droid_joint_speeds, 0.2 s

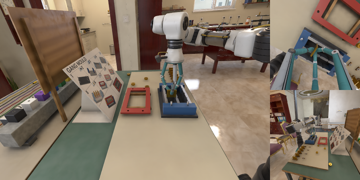R joints 88 79 -65 123 -82 102 -34, 386 -306 97, 1 3 -100, -19 -98 -3, 1, tips 0 -10 199, 3 4 199, -5 4 198. Torso joints 257. Base. Camera 605 230 417, -8 -88 -47, -99 12 -6

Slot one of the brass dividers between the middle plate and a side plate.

[-0.02, 0.01, -0.01, 0.00, -0.02, -0.02, -0.01, 0.93, 0.000, 0.000, 0.000, 0.000, 0.000, 0.000, 0.000, 0.000, 0.000, 0.000, 0.000, 0.000, 0.00]
